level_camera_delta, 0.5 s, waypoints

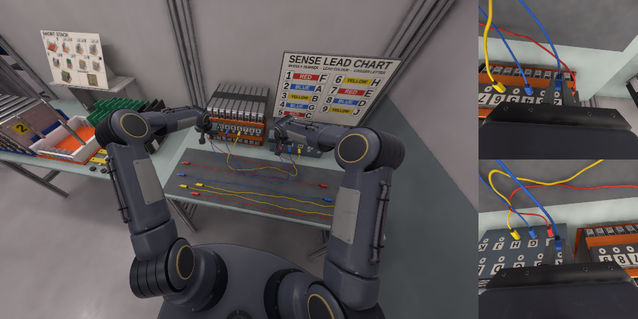R 200 583 596, 10 88 47, -98 0 20, 12. L -147 583 667, 9 88 47, -98 0 19, 12. Base. Camera 717, 0 77 64, 100 0 0

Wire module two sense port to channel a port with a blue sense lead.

R499502503500499500488 L502501503501501500488 B500500500
